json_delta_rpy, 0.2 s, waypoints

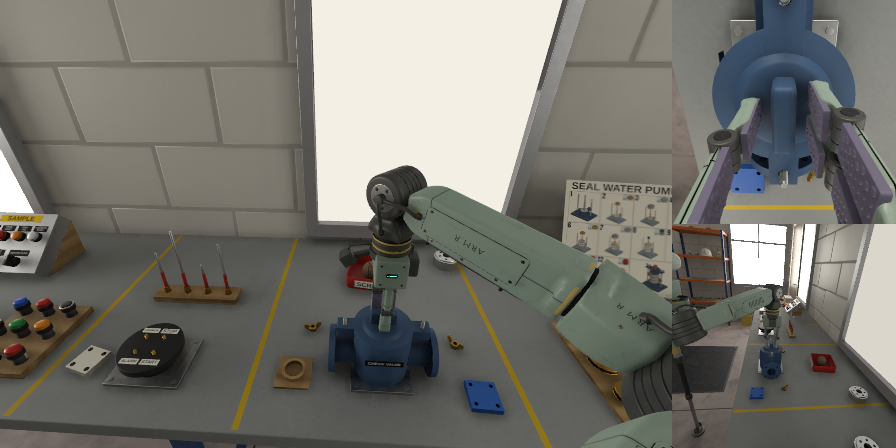R 676 -57 946, 0 0 -100, 100 0 0, 34. Base. Camera 247 6 1369, 88 6 -48, 6 -100 0

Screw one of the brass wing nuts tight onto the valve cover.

{"arm": {"position": {"x": 0.0, "y": 0.0, "z": 7.0}}}
